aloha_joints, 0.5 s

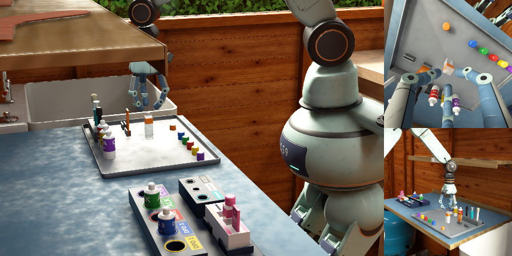R joints 22 23 108 4 42 -115, 424 -173 108, 0 0 -100, -2 100 0, 32, tips 0 -23 146, 21 12 147, -21 12 146. Torso joints 287. Base. Camera 718 1226 512, -27 -91 -32, -96 29 -1
[0.379, 0.401, 1.888, 0.066, 0.735, -2.014, 0.23, 0.000, -0.023, 0.146, 0.021, 0.012, 0.147, -0.021, 0.012, 0.146, 0.287, 0.000, 0.000, 0.000]

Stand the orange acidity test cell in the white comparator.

[0.373, 0.472, 1.913, 0.074, 0.638, -2.020, 0.23, 0.000, -0.023, 0.146, 0.021, 0.012, 0.146, -0.021, 0.012, 0.146, 0.286, 0.000, 0.000, 0.000]
